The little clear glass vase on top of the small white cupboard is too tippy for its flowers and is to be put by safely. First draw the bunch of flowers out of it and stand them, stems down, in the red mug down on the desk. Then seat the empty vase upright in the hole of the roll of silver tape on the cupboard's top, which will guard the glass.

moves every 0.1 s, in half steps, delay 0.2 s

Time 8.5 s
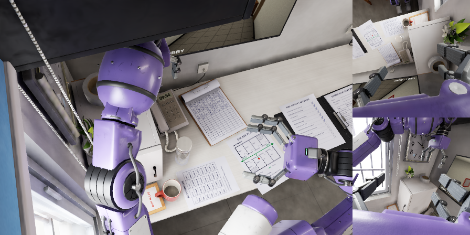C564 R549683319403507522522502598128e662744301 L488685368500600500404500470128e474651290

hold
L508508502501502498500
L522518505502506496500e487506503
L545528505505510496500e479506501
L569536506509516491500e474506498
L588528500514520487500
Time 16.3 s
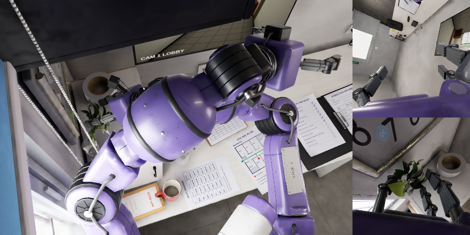C564 R452701349427568511550542575067e575691345 L569627351572545552431541560128e466649284

R533500479503506495500
R554502465507512490500
R568508454509516487500
R576518449508518484500
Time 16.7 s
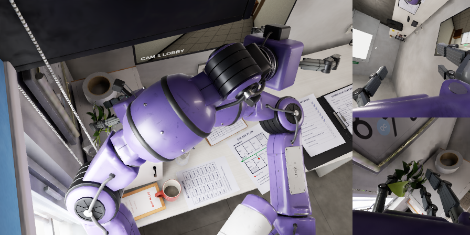C564 R457702347430569515554539574067e578690344 L569627351572545552431541560128e466649284

R576532449507520481500
R572544451508520479500e524466483
R567554453510520480500e515466483
R561564455510520480500
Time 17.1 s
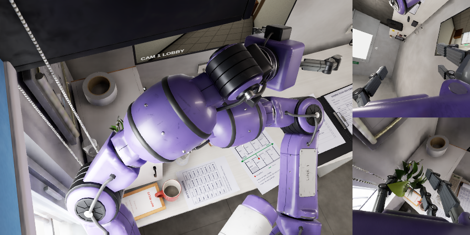C564 R474707335441575530568527568067e588682342 L569627351572545552431541560128e466649284

R557572459509520482500
R551582466507520481500
R546586472506520483500
R540588475508518484500e456500502
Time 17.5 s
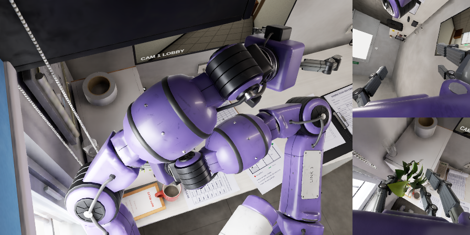C564 R488722326456579544581513558067e589677339 L569627350572545552431541560128e466649284

R535590480507516486500e449508503
R531592484506514488500e448520509
R529594488505512489500e444530509
R526596493505512489500
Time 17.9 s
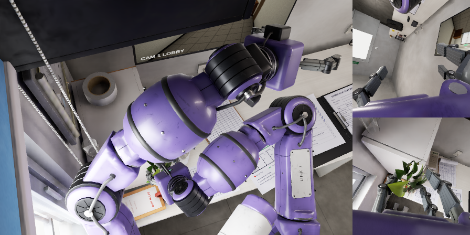C564 R496742321472579554589500546067e580678340 L569627351572545552431541560128e466649284

R523598498503510490500
R519596503504508493500
R517596506504508493500e460560513
R515596510503506495500e469560511
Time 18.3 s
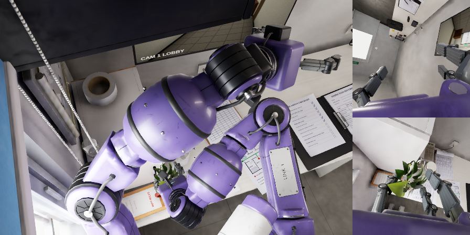C564 R502763320482579559592492539067e568687343 L569627351572545552431541560128e466649284

R513596514502504496500e480564512
R511592517e492566512
R508582520500502500500e500558509
R505560516
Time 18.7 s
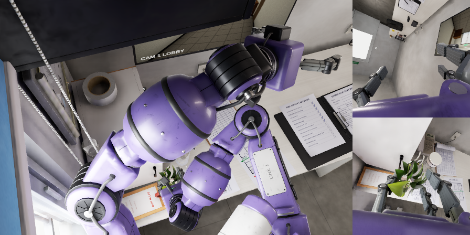C564 R505785323488578561593488534067e561702345 L569627351572545552431541560128e466649284

R504538509
R503518504
hold
hold
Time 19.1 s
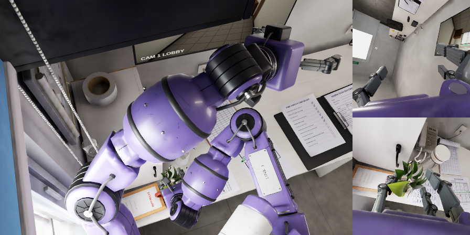C564 R506797326488578561593488534067e561712347 L569627351572545552431541560128e466649284

hold
R505516496
R510534489501500498500
R514546487
R514548487e486538497
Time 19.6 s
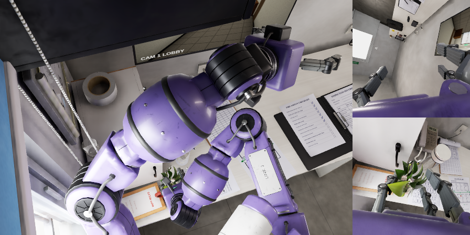C564 R506798326488578561593488534067e561713347 L569627351572545552431541560128e466649284

R509544491e488534496
R505536496e493530496
R504534497e495524497
R502532501
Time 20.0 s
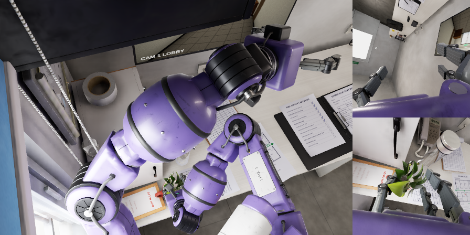C564 R509809323489578562593487534067e559722347 L569627351572545552431541560128e466649284

R502530501
R501528498500500500540
R500516500500500500540
R499510497498500499540
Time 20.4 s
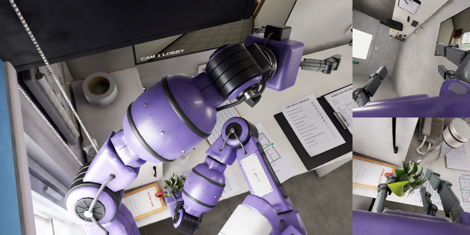C564 R509816323489578562593487534067e558727346 L569627351572545552431541560128e466649284

R498510499496500500540
R500508500495500502540
R502500501499500502540
R501498498500500500525
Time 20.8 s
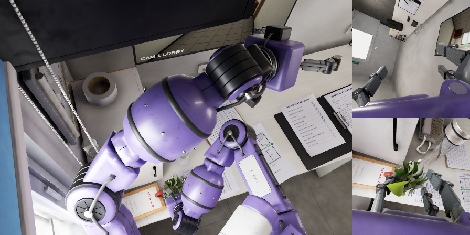C564 R509818323490577562593486533078e557729346 L569627351572545552431541560128e466649284

hold
hold
hold
hold
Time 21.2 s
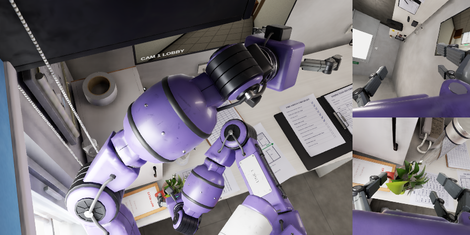C564 R509818323489578562593486533120e557729346 L569627350572545552431541560128e466649284

hold
hold
hold
hold
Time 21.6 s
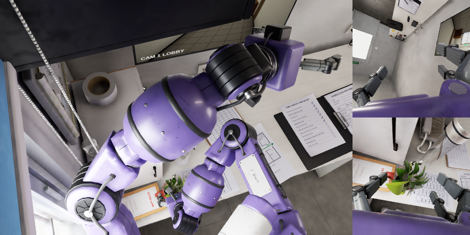C564 R509818323489578562593486533120e558729346 L569627351572545552431541560128e466649284

R502484492
R505466482
R505446473e487468498
R503430468e483458498
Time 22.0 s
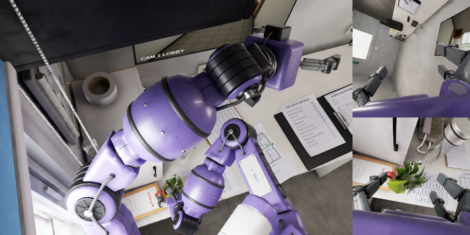C564 R510815322489578562593486533120e557729346 L569627351572545552431541560128e466649284

R497420476500498500500e480432494
R493418492500496500500e488402494
R485414517500494500500e516398495
R476410533500492500493e547408501
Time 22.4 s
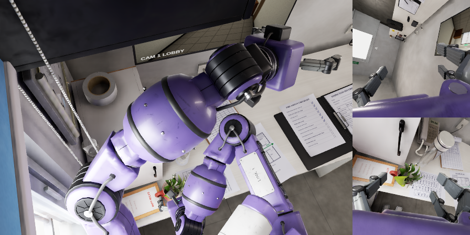C564 R510800316488578562593487535120e554719345 L569627351572545552431541560128e466649284

R475408541497488501500e566414498
R477408540497484501486e575418493
R481404537499480502500e582424488
R481404533499476502481e588432486
